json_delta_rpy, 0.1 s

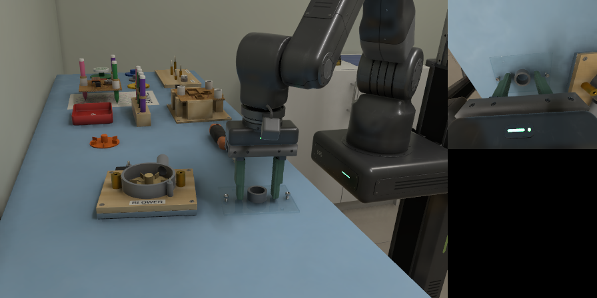R 452 220 840, 0 0 -100, 99 -14 0, 50. Base. Camera 682 799 1172, -26 -89 -38, -96 27 3

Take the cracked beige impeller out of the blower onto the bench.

{"arm": {"position": {"x": 0.2, "y": 0.5, "z": 7.9}}}
